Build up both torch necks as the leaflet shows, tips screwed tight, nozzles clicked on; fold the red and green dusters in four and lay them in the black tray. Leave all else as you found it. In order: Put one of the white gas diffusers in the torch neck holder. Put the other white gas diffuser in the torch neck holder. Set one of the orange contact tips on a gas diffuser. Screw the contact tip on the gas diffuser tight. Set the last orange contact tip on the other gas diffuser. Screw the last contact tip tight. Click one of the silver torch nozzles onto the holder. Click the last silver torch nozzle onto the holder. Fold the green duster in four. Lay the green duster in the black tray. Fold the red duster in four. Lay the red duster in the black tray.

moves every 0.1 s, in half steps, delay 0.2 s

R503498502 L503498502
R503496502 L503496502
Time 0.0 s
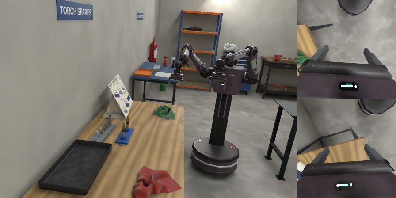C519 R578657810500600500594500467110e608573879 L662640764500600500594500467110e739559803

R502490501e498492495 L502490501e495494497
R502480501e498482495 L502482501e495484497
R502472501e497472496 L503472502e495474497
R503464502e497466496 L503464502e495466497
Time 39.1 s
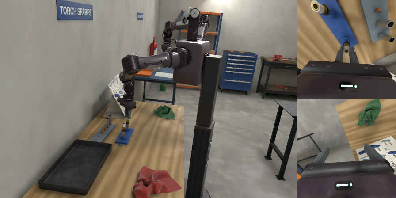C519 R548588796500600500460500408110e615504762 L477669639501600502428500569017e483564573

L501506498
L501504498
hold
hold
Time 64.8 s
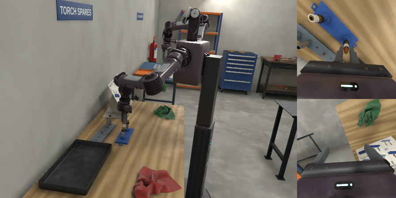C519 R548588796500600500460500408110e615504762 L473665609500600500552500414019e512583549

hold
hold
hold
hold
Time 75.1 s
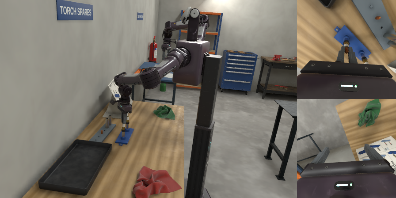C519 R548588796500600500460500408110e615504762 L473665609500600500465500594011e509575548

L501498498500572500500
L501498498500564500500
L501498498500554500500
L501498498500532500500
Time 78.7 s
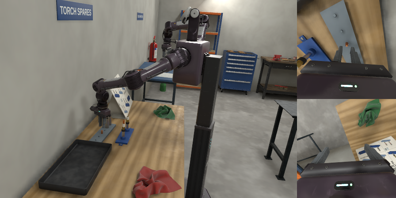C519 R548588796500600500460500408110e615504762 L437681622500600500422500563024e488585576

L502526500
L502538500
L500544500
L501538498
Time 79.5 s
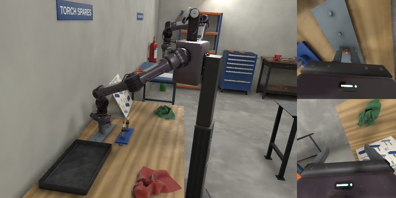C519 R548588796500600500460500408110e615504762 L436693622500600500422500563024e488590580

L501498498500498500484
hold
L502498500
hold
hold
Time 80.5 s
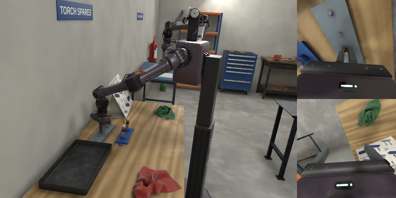C519 R548588796500600500460500408110e615504762 L436693622500600500422500563011e488590580

L501492498
L502480500
L502452500
L502428500
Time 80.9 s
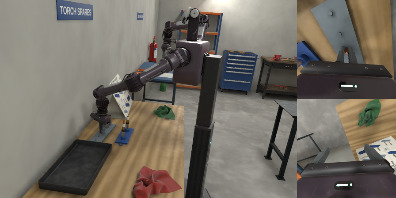C519 R548588796500600500460500408110e615504762 L436691622499600500422499563011e488590579

L511414502500494498500
L520412506500486498500e495464481
L527420510500470500500e493452479
L536432514500454500500e492452483
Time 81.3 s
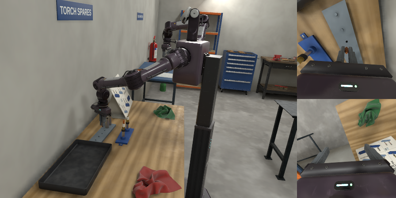C519 R548588796500600500460500408110e615504762 L437676623499600500420499560011e488585575

L545438516500446498500e494452485
L552440518500444498500e495456489
L558448521500444498500e496456491
L563458524500444500500e496458493
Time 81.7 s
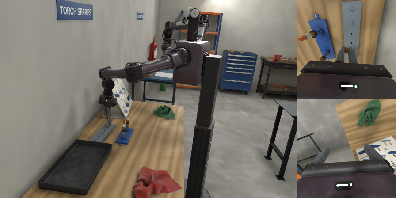C519 R548588796500600500460500408110e615504762 L446661626499600500404499529011e488574569

L570468526502444500500e497466497
L575478529501444498500e493470506
L582486532500444498500e490470509
L582492532500446500500e486472518
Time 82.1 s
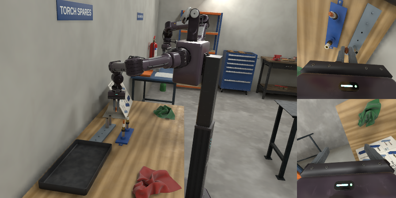C519 R548588796500600500460500408110e615504762 L460652632499600500401499487011e488565566

L568506527502456500500e488484517
L550518519501468498500e489498515
L527522508500482498500
L508520500
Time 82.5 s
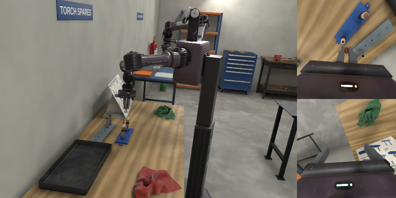C519 R548588797500600500460500408110e615504762 L476652638499600500412499453011e486560569

L501510498
L501502498
hold
hold
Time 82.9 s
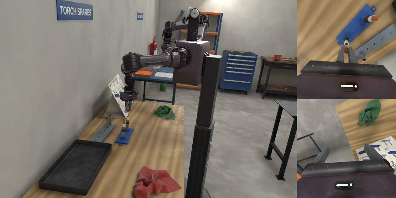C519 R548588796500600500460500408110e615504762 L477656639500600499414500448011e485561571

L501512498
L501526498
L501530498
L502526500
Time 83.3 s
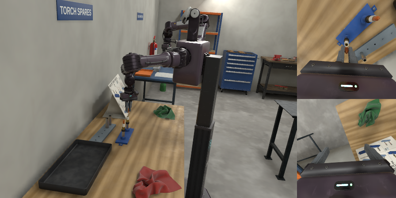C519 R548588796500600500460500408110e615504762 L478658639500600499414500448011e485561571

L502518500
L501510498
L501508498
L501508498
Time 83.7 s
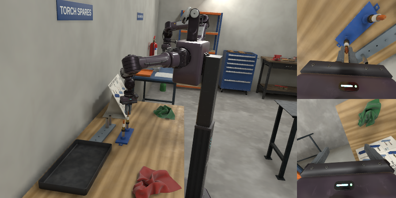C519 R548588796500600500460500408110e615504762 L477663639500600499414500448011e484564572

L501506498
L501506498
hold
hold
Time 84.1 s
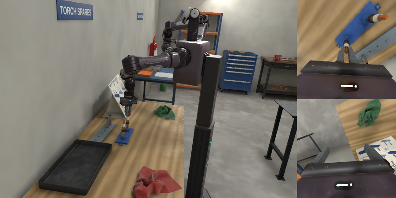C519 R548588796500600500460500408110e615504762 L477665639500600500414500448011e484565572

L501502498500544500500
L501502498500588500500e494488510
L503502497500604500500
L503502497500606500500
L503502497500606500500
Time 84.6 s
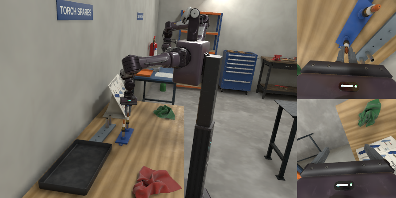C519 R548588796500600500460500408110e615504762 L477665639500600500402500478011e484564573

L503502497500606500500e494486510
L503502497500606500500
L503502497500606500500
L503502497500606500500
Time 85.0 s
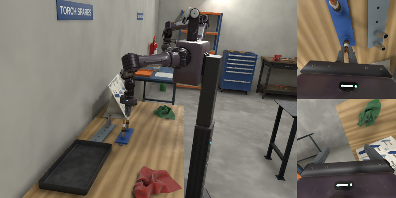C519 R548588796500600500460500408110e615504762 L477665639500600500416500555011e483561574

L503502497500606500500e495486514
L503502497500606500500
L503502497500606500500
L503502497498606500500
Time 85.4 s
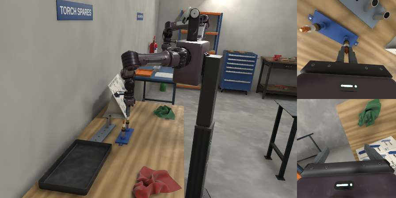C519 R548588796500600500460500408110e615504762 L477665639500600500481500598011e482558575

L503500497498606500500e495500505
L503500497500606500500
L503500497500606500500
L503500497500606500500e495498505
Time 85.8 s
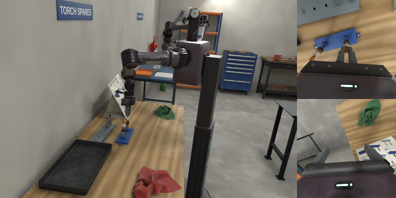C519 R548588797500600500460500408110e615504762 L477665639499600500558501582011e482557576

Re496500501 L503500497500604500500e499504502
L503500497500604500500
Re490498502 L503500497500606500500e497502505
L503500497498606500500e497506503
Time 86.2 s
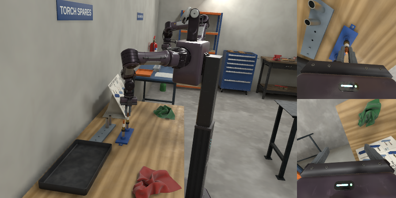C519 R548588796500600500460500408110e615504762 L477665639499600500600501506011e482556576

L503500497498604500500
L503500497500604500500
L503500497500598500510
L503500497498562500508
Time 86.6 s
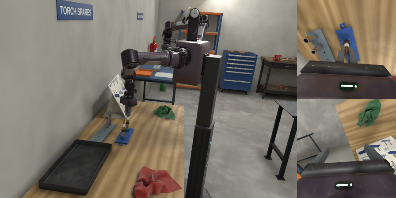C519 R548588796500600500460500408110e615504762 L477665639499600500574500432011e482556576

hold
hold
hold
hold
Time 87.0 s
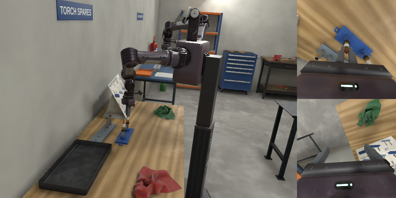C519 R548588796500600500460500408110e615504762 L478665639500600500544500410019e481555577

L500498500500492500500
L500498500502456500500
L500500498502416500500e500508498
L500500498500398500500
